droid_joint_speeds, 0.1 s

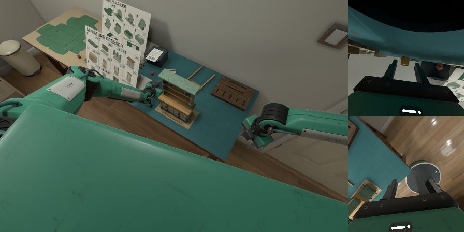R joints 78 47 -114 121 -117 67 -48, 425 -197 210, 1 0 -100, -77 -64 -1, 50. L joints 53 30 -116 51 -65 -32 -17, 726 300 26, 88 -23 -42, 26 97 0, 48. Torso joints 842. Base. Camera 117 21 852, 44 15 -89, 32 -95 0

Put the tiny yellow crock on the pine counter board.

[0.00, 0.00, 0.00, 0.01, 0.00, 0.00, 0.01, 0.55, -0.04, -0.26, -0.01, -0.48, -0.26, 0.13, 0.39, 0.56, 0.000, 0.000, 0.000, 0.00]
